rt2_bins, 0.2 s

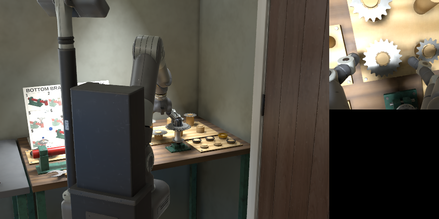R 653 155 61, 30 17 -94, 56 -83 3, 100, tips 0 -63 176, 30 123 159, 0 60 178, -30 123 159. Base. Camera -1137 -600 683, 89 36 -26, 37 -93 -1

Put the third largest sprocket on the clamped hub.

0 127 129 119 130 128 130 87 128 128 128 128 128 128 128 128 128 128 128 128 128 128 128
